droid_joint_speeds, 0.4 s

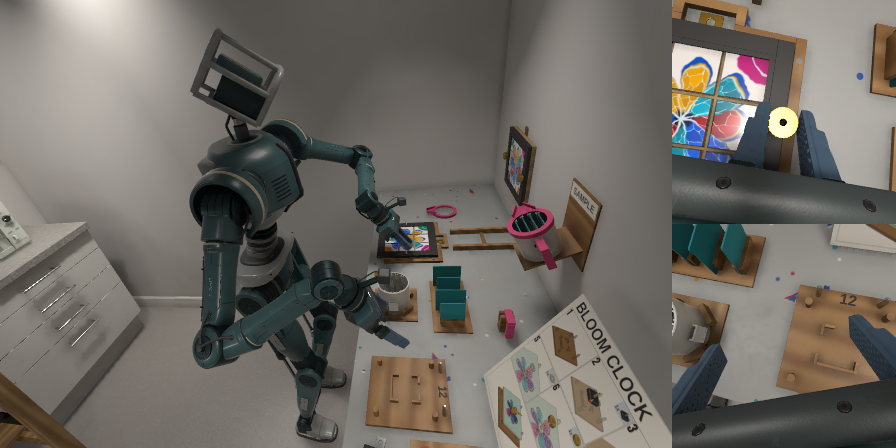R joints -2 44 14 123 -122 85 -8, 432 -342 162, 53 24 -82, 42 -91 0, 110. L joints 60 32 -91 113 -156 80 86, 463 80 70, 59 -2 -81, -4 -100 0, 25. Torso joints 487. Base. Camera 496 -853 751, -24 82 -52, 97 18 -16

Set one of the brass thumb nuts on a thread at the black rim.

[0.00, 0.00, 0.00, 0.00, 0.00, 0.00, 0.00, 0.00, -0.04, 0.00, -0.01, 0.02, -0.06, 0.04, 0.08, 0.86, 0.000, 0.000, 0.000, 0.000]
